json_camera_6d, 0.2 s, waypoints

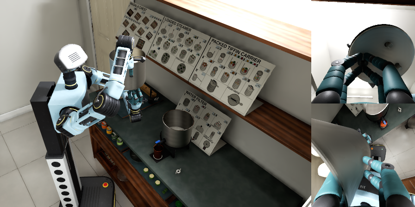R -148 -154 1318, -5 57 82, 6 82 -57, 0, tips 19 -7 130, 19 6 130, -19 7 130, -19 -6 130. L -122 -83 1456, 5 -78 -62, -61 -52 60, 0, tips 19 7 130, 19 -7 130, -19 -8 130, -19 6 131. Base. Camera 1317, 5 -78 -62
{"right": {"position": [-0.148, -0.154, 1.318], "rotation": [0.997, -0.018, 0.076, 0.058, 0.821, -0.568], "gripper": 0.000, "thumb": [0.019, -0.007, 0.130], "index": [0.019, 0.006, 0.130], "middle": [-0.019, 0.007, 0.130], "ring": [-0.019, -0.006, 0.130]}, "left": {"position": [-0.122, -0.083, 1.456], "rotation": [0.791, -0.352, 0.501, -0.610, -0.518, 0.600], "gripper": 0.000, "thumb": [0.019, 0.007, 0.130], "index": [0.019, -0.007, 0.130], "middle": [-0.019, -0.008, 0.130], "ring": [-0.019, 0.006, 0.131]}, "base": [0.000, 0.000, 0.000]}

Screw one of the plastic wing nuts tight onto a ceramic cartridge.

{"right": {"position": [-0.148, -0.158, 1.315], "rotation": [0.997, -0.018, 0.075, 0.055, 0.842, -0.536], "gripper": 0.000, "thumb": [0.019, 0.016, 0.116], "index": [0.018, -0.033, 0.098], "middle": [-0.020, -0.034, 0.091], "ring": [-0.020, 0.034, 0.093]}, "left": {"position": [-0.122, -0.084, 1.454], "rotation": [0.791, -0.352, 0.500, -0.610, -0.518, 0.600], "gripper": 0.000, "thumb": [0.019, -0.005, 0.124], "index": [0.019, 0.015, 0.118], "middle": [-0.019, 0.014, 0.118], "ring": [-0.019, -0.016, 0.118]}, "base": [0.000, 0.000, 0.000]}
